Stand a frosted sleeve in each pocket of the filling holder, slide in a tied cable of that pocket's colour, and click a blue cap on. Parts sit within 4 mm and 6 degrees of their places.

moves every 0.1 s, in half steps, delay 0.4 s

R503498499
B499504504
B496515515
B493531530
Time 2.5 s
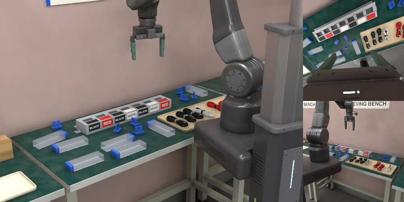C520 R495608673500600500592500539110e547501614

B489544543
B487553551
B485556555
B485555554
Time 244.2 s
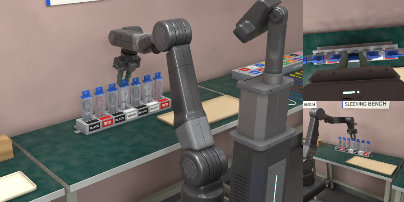C520 R467642695478594526576500564031e516568596

hold
hold
R503498497
hold
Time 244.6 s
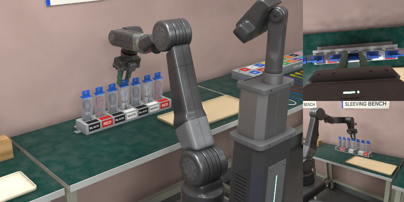C520 R467643695478594526576500564031e516569596

R501500498
R501496498
R501478498
R503458497501500503504
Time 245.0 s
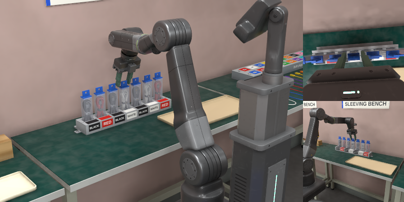C520 R468643695478594526576500564046e516568596

R511454487506500506500
R522458472509500510500
R538464450515498513500
R552470433520498517500
R562470424525500521500
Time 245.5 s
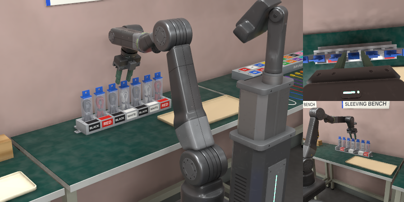C520 R468638694477594527577500564046e518567593

R563472426525502521500
R553476436521502518500
R542482451519502513500
R528496467511502506500
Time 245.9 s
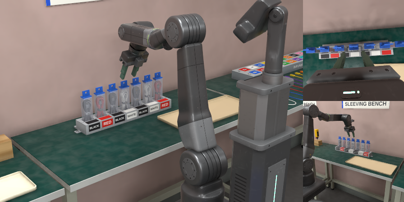C520 R477631683467586538576501565050e532560573

R515508482503500503500
R504508493
hold
hold
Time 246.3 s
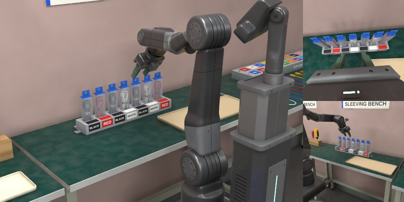C520 R488626671458575551577500564050e543559555

hold
hold
hold
hold
R500502500
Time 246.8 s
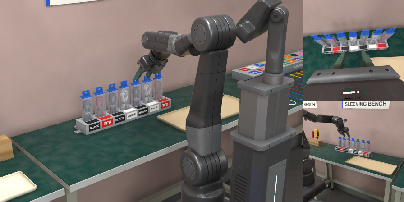C520 R489627669457574551577500564050e544559555

hold
hold
hold
hold
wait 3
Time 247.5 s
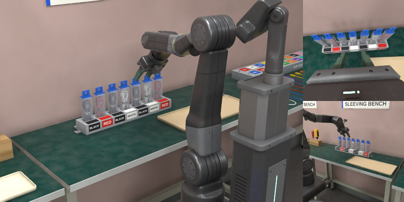C520 R489628669457574551577500564050e544559555

hold
hold
hold
hold
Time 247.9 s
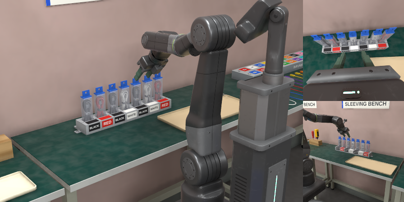C520 R489628669457574551577500564050e544559555

hold
hold
hold
hold
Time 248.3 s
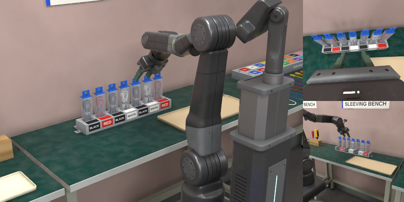C520 R489628669457574551577500564050e544559555

done
